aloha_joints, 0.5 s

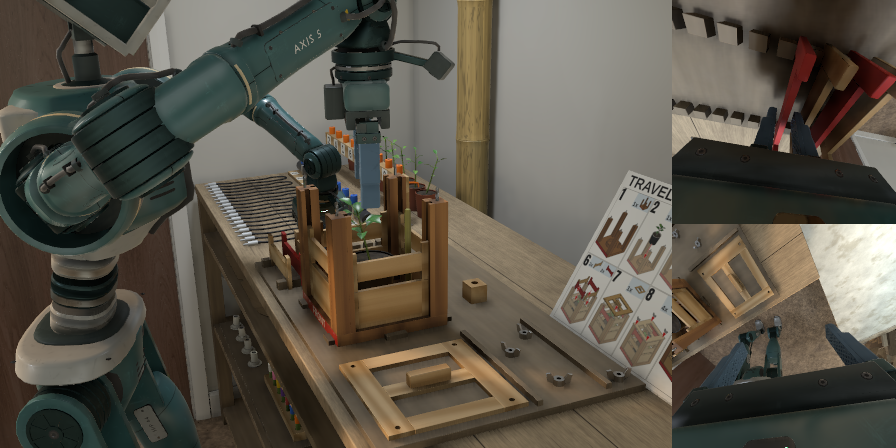R joints 125 56 -97 96 113 -110 43, 423 -300 396, -1 0 -100, 0 -100 0, 110. L joints 96 68 -122 117 74 -80 -21, 354 368 61, -8 25 -97, -95 -30 0, 22. Torso joints 471. Base. Camera 375 -1131 638, 1 94 -33, 100 -3 -4
[1.674, 1.193, -2.125, 2.033, 1.291, -1.391, -0.369, 0.20, 2.188, 0.978, -1.692, 1.675, 1.967, -1.925, 0.745, 1.00, 0.471, 0.000, 0.000, 0.000]

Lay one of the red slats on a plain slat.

[1.674, 1.197, -2.121, 2.040, 1.285, -1.395, -0.364, 0.00, 2.188, 0.978, -1.692, 1.675, 1.967, -1.925, 0.745, 1.00, 0.471, 0.000, 0.000, 0.000]
